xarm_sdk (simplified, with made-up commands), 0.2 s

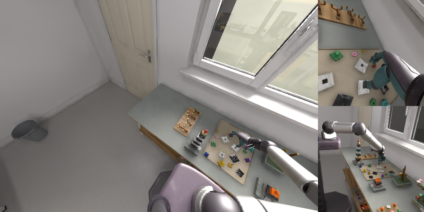R 586 -102 97, -1 1 -100, 70 71 0, 65, tips 15 7 124, 24 87 126, 6 87 125, -10 40 66, -21 39 59. Base. Camera 1 197 933, 47 37 -80, 61 -79 0
arm.set_servo_cartesian([586.2, -102.3, 96.7, -179.9, -0.9, 135.4])
arm.set_gripper_position(578)
arm.move_thumb(14.6, 6.5, 124.0)
arm.move_index(23.6, 86.6, 125.5)
arm.move_middle(6.3, 87.0, 124.9)
arm.move_ring(-10.0, 40.1, 65.7)
arm.move_little(-21.2, 39.3, 59.1)
base.move(0.0, 0.0, 0.0)

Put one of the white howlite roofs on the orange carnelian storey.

arm.set_servo_cartesian([604.4, -70.6, 67.8, -180.1, -0.3, 133.4])
arm.move_index(23.6, 86.1, 125.4)
arm.move_middle(6.3, 87.2, 124.9)
arm.move_ring(-10.0, 40.0, 65.7)
arm.move_little(-21.5, 39.3, 58.5)
base.move(0.0, 0.1, 0.0)
